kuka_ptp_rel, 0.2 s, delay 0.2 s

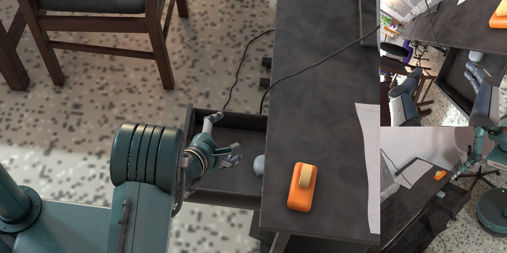R joints 14 -103 48 122 29 -51 131, 291 411 226, 39 77 -51, 44 -64 -63, 78, tips 0 -46 122, 10 46 123, -10 45 123. Torso joints 617. Camera 314 -127 1138, -10 51 -85, 99 14 -3

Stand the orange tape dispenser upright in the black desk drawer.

PTP_REL {A1 3.15, A2 5.21, A3 -0.81, A4 -0.57, A5 -13.61, A6 1.96, A7 -2.90}
GRIP(78.0)
